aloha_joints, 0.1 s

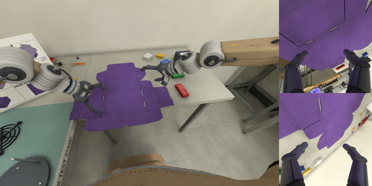R joints 104 41 -116 102 -23 -10 77, 547 -141 882, 54 52 -66, 11 74 67, 99, tips 0 -58 147, 0 58 147. L joints 100 40 -103 109 -49 5 -42, 426 122 854, 15 -50 -85, 90 -29 33, 100, tips 0 59 146, 0 -58 147. Torso joints 409. Base. Head -9 50. Camera 107 -12 1273, 63 -10 -77, -15 -99 0
[1.750, 0.695, -1.791, 1.896, -0.854, 0.087, -0.727, 0.79, 0.000, 0.059, 0.146, 0.000, -0.058, 0.147, 1.811, 0.711, -2.028, 1.783, -0.397, -0.171, 1.338, 0.79, 0.000, -0.058, 0.147, 0.000, 0.058, 0.147, 0.409, 0.000, 0.000, 0.000, -0.150, 0.881]

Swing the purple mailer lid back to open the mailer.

[1.674, 0.764, -1.762, 1.980, -0.774, 0.066, -0.503, 0.79, 0.000, 0.058, 0.146, 0.000, -0.058, 0.147, 1.761, 0.766, -2.008, 1.751, -0.308, -0.128, 1.338, 0.79, 0.000, -0.058, 0.146, 0.000, 0.058, 0.146, 0.411, 0.000, 0.000, 0.000, -0.148, 0.880]
